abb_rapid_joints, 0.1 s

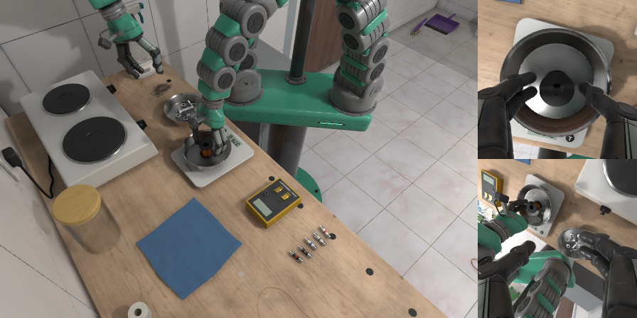R joints 66 0 -10 22 34 36 44, 344 -428 271, 9 33 -94, -25 -90 -34, 60, tips 0 -39 145, 12 38 147, -12 38 147. L joints -47 8 -10 23 17 15 105, 418 -270 62, 22 -14 -97, -54 -84 0, 57, tips 0 38 146, 12 -36 147, -12 -36 147. Camera 1032 -94 796, -62 -8 -78, -12 99 0
T_ROB_R: MoveAbsJ [65.8,0.0,-10.2,21.6,34.2,36.1,43.7], vmax, fine, tool0;
T_ROB_R: g_MoveTo 59.8;
T_ROB_R: Set_thumb [0.0,-39.1,145.4];
T_ROB_R: Set_index [11.5,37.8,146.8];
T_ROB_R: Set_middle [-11.5,37.8,146.8];
T_ROB_L: MoveAbsJ [-46.5,8.4,-10.2,23.5,16.7,15.5,104.7], vmax, fine, tool0;
T_ROB_L: g_MoveTo 57.2;
T_ROB_L: Set_thumb [0.0,38.0,145.6];
T_ROB_L: Set_index [11.5,-36.2,146.9];
T_ROB_L: Set_middle [-11.5,-36.3,147.2];

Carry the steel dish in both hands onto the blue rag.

T_ROB_R: g_MoveTo 59.9;
T_ROB_R: Set_thumb [0.0,-38.8,145.4];
T_ROB_R: Set_index [11.5,38.2,146.8];
T_ROB_R: Set_middle [-11.5,38.2,146.8];
T_ROB_L: g_MoveTo 59.9;
T_ROB_L: Set_thumb [0.0,39.0,145.6];
T_ROB_L: Set_index [11.5,-37.6,146.9];
T_ROB_L: Set_middle [-11.5,-37.3,147.2];
